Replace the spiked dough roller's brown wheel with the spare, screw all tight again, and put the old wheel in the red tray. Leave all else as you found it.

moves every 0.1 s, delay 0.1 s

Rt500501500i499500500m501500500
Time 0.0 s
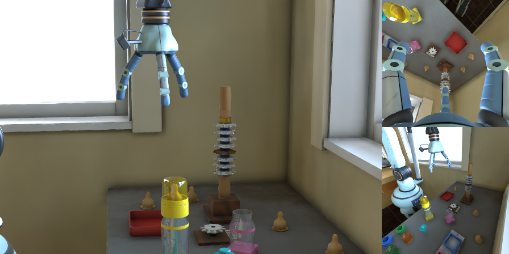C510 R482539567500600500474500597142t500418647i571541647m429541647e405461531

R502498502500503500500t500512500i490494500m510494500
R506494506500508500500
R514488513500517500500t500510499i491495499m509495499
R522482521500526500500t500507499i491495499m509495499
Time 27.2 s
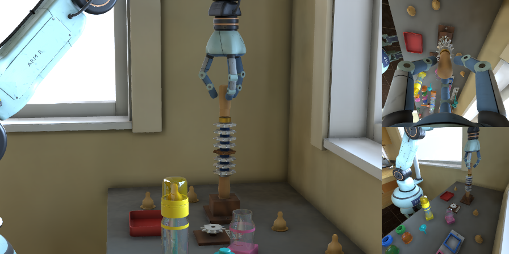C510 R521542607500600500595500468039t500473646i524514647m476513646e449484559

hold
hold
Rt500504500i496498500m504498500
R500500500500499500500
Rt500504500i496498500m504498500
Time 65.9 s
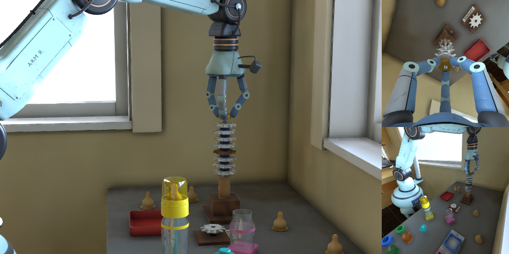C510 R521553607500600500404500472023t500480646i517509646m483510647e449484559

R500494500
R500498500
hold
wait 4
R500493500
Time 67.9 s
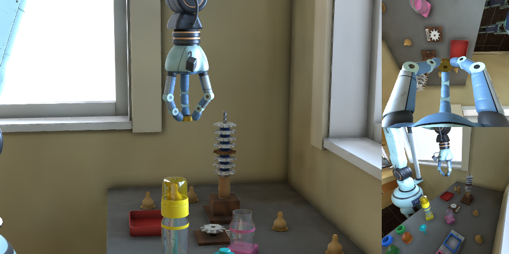C510 R496550569501600500410500544023t500480646i517509646m483510647e421465538

R477530465499526501500
R481538471499527501500
R486544477499528500500t500510496i486494493m514491493
R491548485499528500500
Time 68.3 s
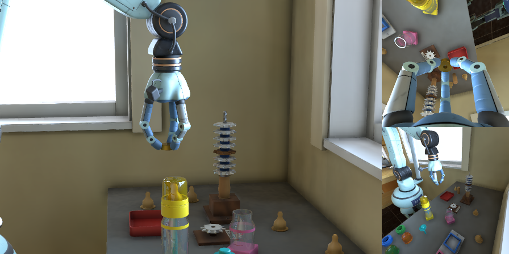C510 R487565555500600500435500576023t500480646i517509646m483510647e413462534

R495550492500526500500
R497552496500525500500
R499552498499525500500
R500553500499525500500
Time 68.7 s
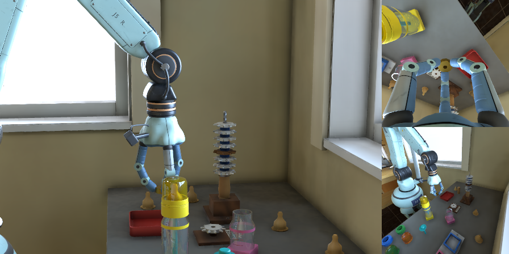C510 R485587552500600500470500595023t500480646i516510646m482509647e422465536

R500552500500524500500
R500546500500522500500
R499541500500519499500
R500528500500512499500i488493494m515493493
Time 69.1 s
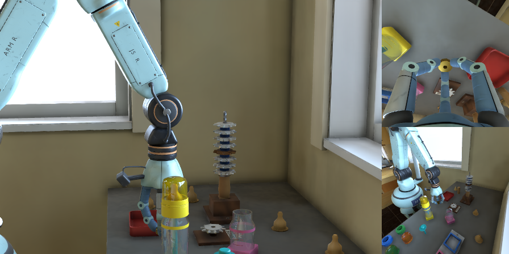C510 R485609552499600499504501600023t500480646i516510646m482509647e439472540

R500515500500506500500
R500508500t500508497i490494495m513494494
R499506500t500507497i492495496m511495495
R500503500500500499500
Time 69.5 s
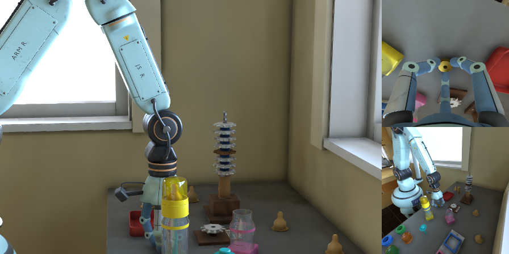C510 R485616552499600500513501599023t500480646i517510646m483510647e446477542

hold
Ri490495496m510494495
hold
hold
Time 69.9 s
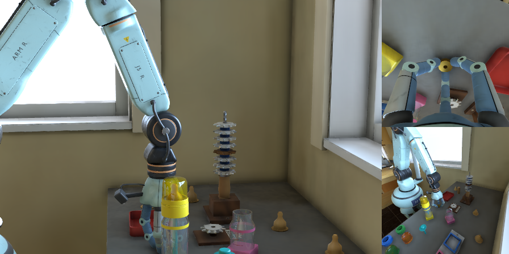C510 R485616552500600500513500599024t500480646i517510647m483510647e446477542

R500501500
hold
R500501500
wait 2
Rt500504499i495498498m506497498
R500500500t500499500i499500500m501500500
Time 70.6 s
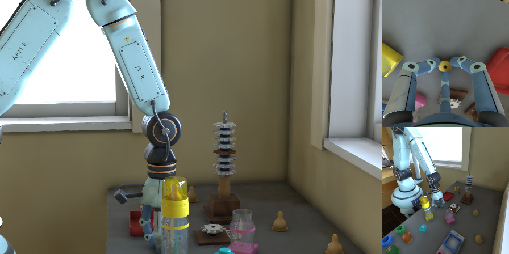C510 R485616552500600500513500599025t500479646i518510647m482510647e446477542

Rt500498500i502501500m498501500
R500500500t500496500i503502500m496502500
Rt500490500i509505500m491505500
Rt500492500
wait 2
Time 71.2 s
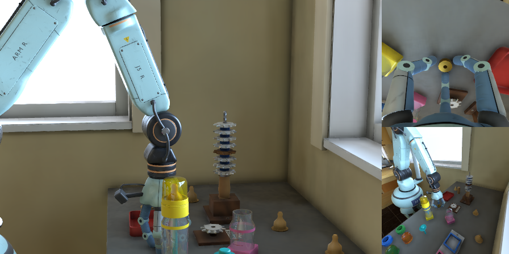C510 R485616552500600500513500599041t500471647i525514647m475514647e446477542

R500492500t500495500i505503500m495503500
R500481500t500488500i511506500m489506500
R500467500500501500500t500489500
R500454500t500493500
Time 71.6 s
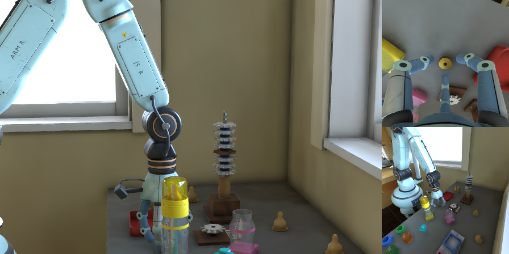C510 R485612552500600500513500599055t500464647i531518647m469518647e443475541

R500448500
R500447500
R501447501500501501500
R502447502
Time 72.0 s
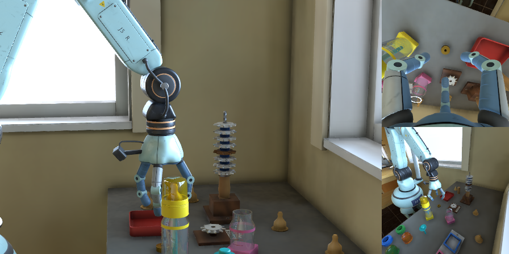C510 R485591552501600500514500599070t500457647i537521647m463521647e426466537

R504446506
R506447510
R511452516500501500500
R516456524
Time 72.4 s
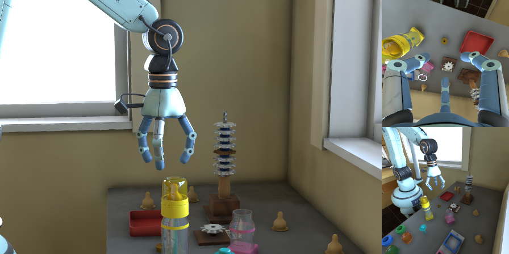C510 R486567554500600499515501599070t500457647i537521647m463521647e414462534

R521465532
R525472538501501501500
R528480541
R529484544
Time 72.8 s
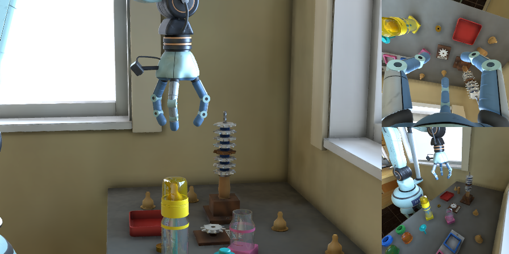C510 R494551567500600500516500599070t500457647i537521647m463521647e418464536

R530489546
R529494545500501500500
R529497545
R530500545
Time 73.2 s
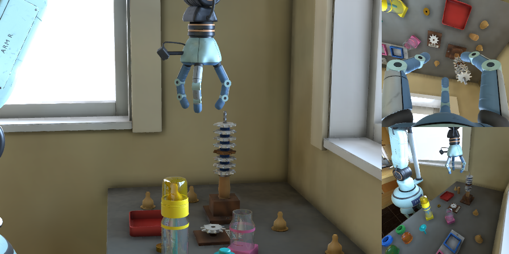C510 R507545586499600499517501598070t500457647i537521647m463521647e433470545

R527502540
R523505534501501499500
R515514523
R507525511
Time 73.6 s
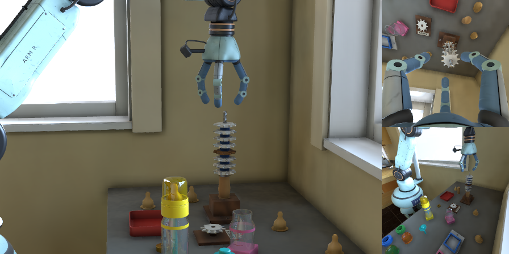C510 R519545603499600499518501598070t500457647i537521647m463521647e447481557

R502536503
R500543500
R500537500500501500500
R500524500
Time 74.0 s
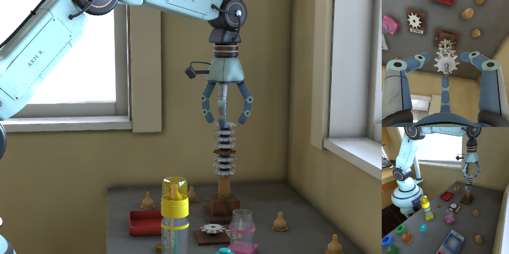C510 R521560606500600500519500598070t500457647i537521647m463521647e450484559

R500512499
hold
hold
hold
